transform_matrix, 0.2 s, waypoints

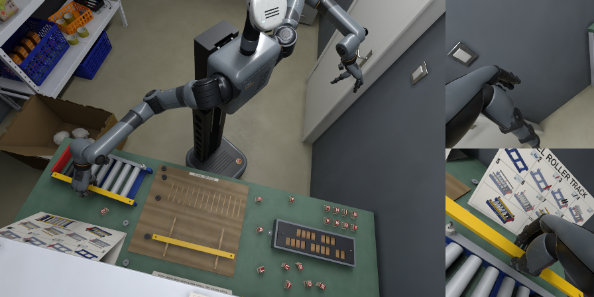R -117 -757 137, -1 0 -100, 43 -90 0, 18, tips 16 30 124, 25 64 125, 6 64 124, -14 42 56. L 398 442 325, 0 0 -100, -90 -43 0, 96, tips 17 13 122, 29 -106 123, 6 -107 125, -18 -107 121. Base. Camera 426 -621 1178, -23 37 -90, 72 68 9
right matrix: 0.903 0.430 -0.015 -0.117 0.430 -0.903 -0.003 -0.757 -0.015 -0.004 -1.000 0.137; gripper: 0.018; thumb: 0.016 0.030 0.124; index: 0.025 0.064 0.125; middle: 0.006 0.064 0.124; ring: -0.014 0.042 0.056
left matrix: 0.432 -0.902 0.003 0.398 -0.902 -0.432 -0.002 0.442 0.003 -0.002 -1.000 0.325; gripper: 0.096; thumb: 0.017 0.013 0.122; index: 0.029 -0.106 0.123; middle: 0.006 -0.107 0.125; ring: -0.018 -0.107 0.121
base: 0.000 0.000 0.000

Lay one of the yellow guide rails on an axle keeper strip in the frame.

right matrix: 0.896 0.443 -0.014 -0.154 0.443 -0.897 -0.004 -0.770 -0.014 -0.003 -1.000 0.135; gripper: 0.003; thumb: 0.017 0.040 0.121; index: 0.025 0.059 0.123; middle: 0.006 0.060 0.123; ring: -0.013 0.042 0.056
left matrix: 0.432 -0.902 0.003 0.399 -0.902 -0.432 -0.001 0.442 0.002 -0.002 -1.000 0.325
base: 0.000 0.000 -0.001
